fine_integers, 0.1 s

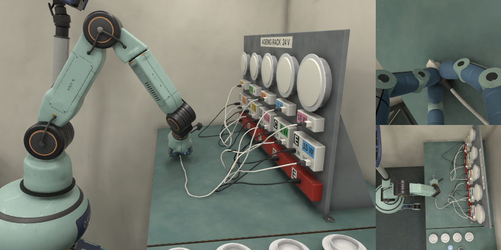R 375 170 823, -3 66 -75, 4 -75 -66, 5, tips 0 -7 141, 12 3 143, -12 3 143. Base. Camera 349 -893 1252, 6 96 -29, 100 -7 -4
37499,16973,82335,-24135,-670,135,525,0,-690,14081,1200,252,14344,-1237,295,14339,0,0,0

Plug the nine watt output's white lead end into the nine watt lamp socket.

37486,16673,83935,-24141,-674,139,0,0,-461,13991,-698,-54,13343,564,-11,13338,15,-2,-1
